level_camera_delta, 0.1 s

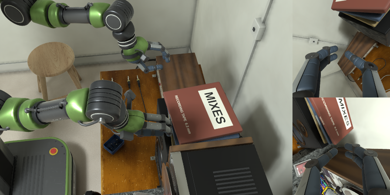R 43 739 452, 79 59 14, 61 -78 -16, 17, tips 0 -18 146, 12 17 146, -12 17 146. L 51 789 755, 77 63 12, -53 73 -44, 17, tips 0 17 145, 12 -17 147, -12 -17 147. Camera 1291, 0 79 61, 100 0 0

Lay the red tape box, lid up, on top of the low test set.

R551498494483486492501t500500500i500501501m500501501 L525478464511508493501t500500500i500500499m500500499
